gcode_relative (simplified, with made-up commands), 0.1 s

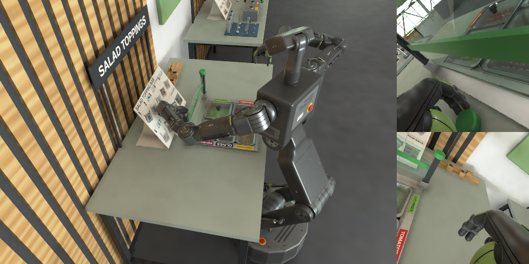R 365 -336 1099, 1 0 -100, 99 15 1, 59, tips 14 10 124, 23 84 125, 6 84 125, -10 41 66, -21 39 60. L 558 149 858, 0 -14 -99, -1 99 -14, 35, tips 15 -20 124, 24 -71 125, 6 -71 125, -10 -40 63, -21 -39 57. Base. Camera -440 1038 2019, 52 -52 -68, -74 -67 -5

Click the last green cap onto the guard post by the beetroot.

T2 G91 G1 X0.1 Y0.2 Z7.5 A0.0 B0.0 C0.0 S19.7
T2 M100 (thumb) -0.5 -2.2 -0.7
T2 M100 (index) -0.4 2.6 -0.5
T2 M100 (middle) 0.3 2.1 -0.7
T2 M100 (ring) 0.0 0.0 -1.3
T2 M100 (little) 0.5 0.0 -1.3
